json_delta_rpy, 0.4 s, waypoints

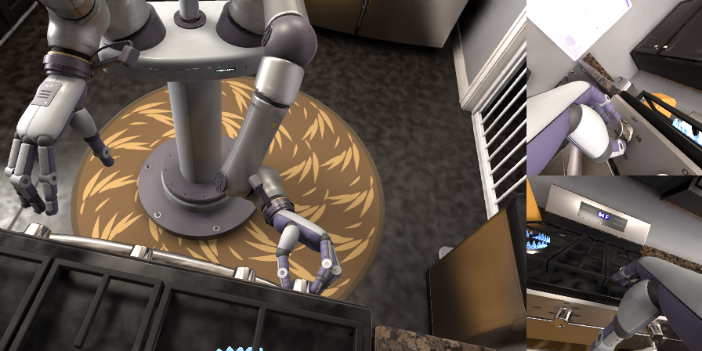R 589 -195 977, 41 9 -91, 78 -56 30, 106, tips 16 -12 136, 28 115 137, 5 116 138, -18 116 134. L 753 142 844, 94 -33 0, -32 -91 -26, 33, tips 13 -25 137, 24 -73 138, 5 -74 138, -13 -67 134. Camera 947 -18 1497, -54 16 -83, 16 98 9

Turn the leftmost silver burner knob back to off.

{"right": {"position": {"x": 0.2, "y": 0.1, "z": -0.1}}, "left": {"position": {"x": 1.4, "y": 2.2, "z": -2.4}, "rotation": {"roll": -36.8, "pitch": 11.7, "yaw": -3.7}, "grip": 0.17, "thumb": {"thumb_x": 8.0, "thumb_y": -32.0, "thumb_z": -9.0}, "index": {"index_x": -1.9, "index_y": 20.4, "index_z": -6.8}, "middle": {"middle_x": 0.0, "middle_y": 9.1, "middle_z": -3.0}, "ring": {"ring_x": -0.2, "ring_y": 0.1, "ring_z": 0.0}}}
